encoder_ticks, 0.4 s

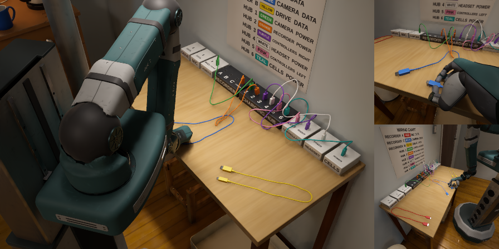R joints -84 71 131 -71 50, 66 411 -4, -42 41 -81, 69 72 0, 2, tips 18 35 105, 19 59 107, 7 45 63. Torso joints 699. Base. Camera 395 -422 897, -23 69 -68, 96 28 -5
1089,2851,3537,1236,2619,2,18,35,105,19,59,107,7,45,63,699,0,0,2048

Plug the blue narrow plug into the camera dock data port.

1088,2952,3502,1056,2774,0,18,38,104,19,54,105,7,44,64,698,0,0,2048
